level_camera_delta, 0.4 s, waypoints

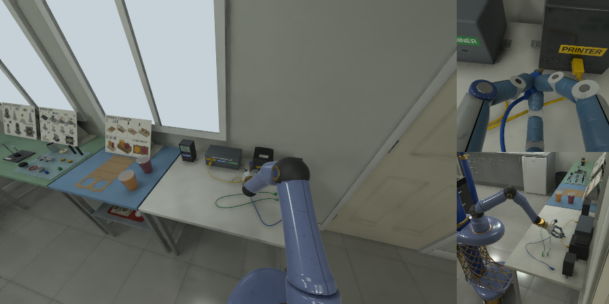R 137 694 678, 14 46 88, 83 42 -35, 5, tips 0 -8 145, 7 7 143, -10 10 145. Base. Camera 779, 0 62 79, 100 0 0

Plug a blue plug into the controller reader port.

R407505527515490548495t500516490i491495494m516484487 B500500500
